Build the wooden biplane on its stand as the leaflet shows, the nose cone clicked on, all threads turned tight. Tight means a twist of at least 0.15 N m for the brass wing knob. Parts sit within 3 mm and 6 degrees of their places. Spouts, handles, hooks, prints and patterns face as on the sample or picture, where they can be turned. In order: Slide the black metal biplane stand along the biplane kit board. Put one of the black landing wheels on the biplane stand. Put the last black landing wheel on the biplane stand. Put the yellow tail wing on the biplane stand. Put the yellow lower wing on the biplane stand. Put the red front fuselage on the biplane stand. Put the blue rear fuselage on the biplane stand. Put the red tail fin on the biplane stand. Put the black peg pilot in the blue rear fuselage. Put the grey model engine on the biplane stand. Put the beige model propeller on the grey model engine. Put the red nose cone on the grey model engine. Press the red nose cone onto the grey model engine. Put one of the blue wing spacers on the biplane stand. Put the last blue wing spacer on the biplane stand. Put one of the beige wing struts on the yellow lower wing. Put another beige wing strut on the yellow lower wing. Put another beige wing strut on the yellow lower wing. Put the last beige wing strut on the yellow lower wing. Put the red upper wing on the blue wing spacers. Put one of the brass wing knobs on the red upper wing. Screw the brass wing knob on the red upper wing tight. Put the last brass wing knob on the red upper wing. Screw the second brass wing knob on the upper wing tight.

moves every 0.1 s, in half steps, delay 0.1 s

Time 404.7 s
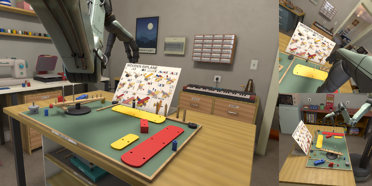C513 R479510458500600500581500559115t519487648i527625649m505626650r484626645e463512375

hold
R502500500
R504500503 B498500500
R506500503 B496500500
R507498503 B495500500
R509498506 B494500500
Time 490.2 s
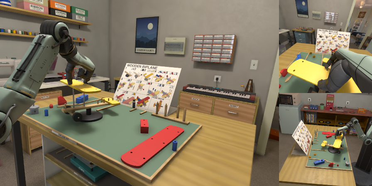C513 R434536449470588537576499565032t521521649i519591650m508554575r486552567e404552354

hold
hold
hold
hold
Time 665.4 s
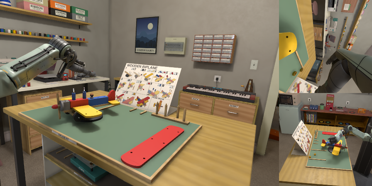C513 R434530488556551565427493568062t519501649i519612651m508552589r486549580e389532363

R594496489488520520500t500510500i500495499
R592502489488520520500t500511500i500493499
R592504489486518520500t500511500i500491500
R592508489486518520500t500510500i500490500
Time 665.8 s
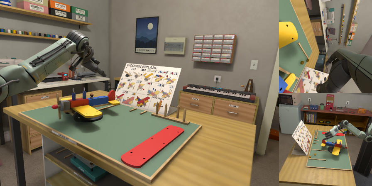C513 R454530484555565552438489578045t519514649i519604650m508552589r486549580e399530373

R592510489488520520500t500509500i500489500
R594510487488520520500t500509500i500489500
R594512487486518518500t500509500i500490500
R592514489486518518500t500509500i501490500
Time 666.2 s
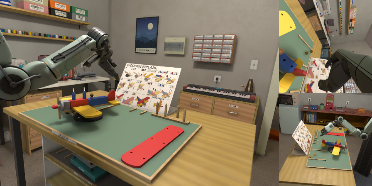C513 R475533481550578538452488587026t519526649i519590650m508552589r486549580e411525381

R592516489488518520500t500498500i500496500
R592518489488518520500t500502499i500495499m500500499r500500499
R592520489488518518500t501500500i500499500m499500500r500499500
R592522489488518518500t500504500i500496500m500500501
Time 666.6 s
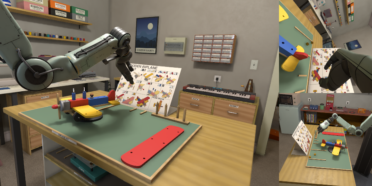C513 R496538478541588524466491593018t519530648i520582650m508552589r486549579e426518388

R590524486488518518500t500503500r500500501
R588526488488518518500t500501500i500498500
R581530491489516516500t501505499i501495499m500500498r500501498
R573532491490514512500t500499500i500501500m499500500r500500499
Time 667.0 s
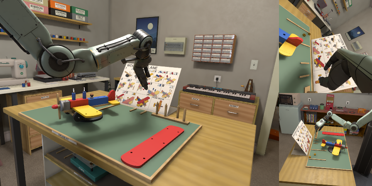C513 R513543475531594512478494597015t520532648i520580650m508552590r486548580e438510392

R560534493492512511500t500502500i500497500m500500499
R550540493494510509500t500499501i500501501m500500501r500500501
R533538496497508506500t500501500i500499500
R516530499t500499500i500501500
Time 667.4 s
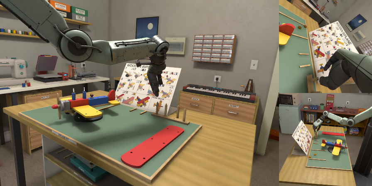C513 R528552472521598503489500599012t520534649i521578650m508552589r486549579e451496396

R504520501
R498512500
R498508500
hold
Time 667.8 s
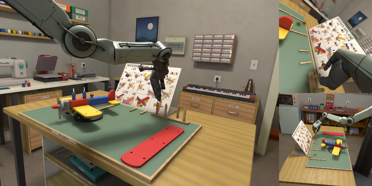C513 R529557472521598503490500599013t520533648i521579650m508552590r486549580e452496396

hold
hold
hold
R500512500
R500526498
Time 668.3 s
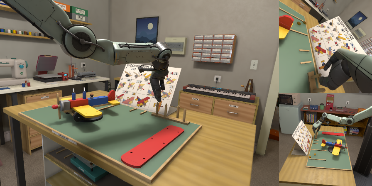C513 R529557472521598503489500599013t520533648i521579650m508552590r486549580e452496396

R500532498
R500532498
R500528500498498500500
R498522500
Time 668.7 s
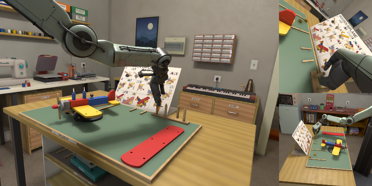C513 R529564472521598502489500599013t520533648i521579650m508552590r486549580e453494397

R498512500500500500500
hold
hold
hold
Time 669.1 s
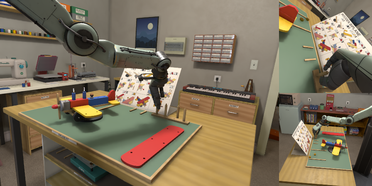C513 R529566472521598502489500599013t520533648i521579650m508552590r486549580e453494397

Rt500501500i500499500
Rt500505500i500496500
Ri500496500
Ri500495500
Rt500504500i501495500
Ri501495500
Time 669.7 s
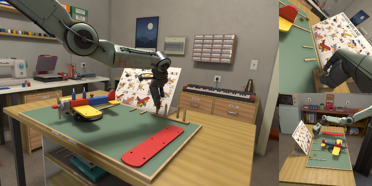C513 R529566472521598502489500599007t520538648i521575650m508552590r486549580e453494397

Rt500504500i501495500
Rt499504500i500495500
Rt500499500i500499500
Rt500503499i500496499m500500499r500500499
